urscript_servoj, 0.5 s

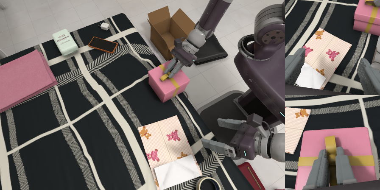R joints 46 -7 70 109 117 42 10, 360 -311 676, 70 13 -70, 17 -98 0, 17. L joints -11 -1 40 117 106 36 12, 402 -4 773, 36 -64 -68, -93 -27 -24, 94. Torso joints 476. Camera 664 13 1330, -20 -40 -90, -88 48 -1
servoj([0.8059, -0.1239, 1.2286, 1.9056, 2.0361, 0.7249, 0.1701]) # right
rq_move(209) # right
servoj([-0.1855, -0.0102, 0.6963, 2.0457, 1.8587, 0.6270, 0.2127]) # left
rq_move(0) # left
set_torso([0.476])

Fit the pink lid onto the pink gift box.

servoj([0.8074, -0.1118, 1.2429, 1.8879, 2.0443, 0.7296, 0.1582]) # right
rq_move(255) # right
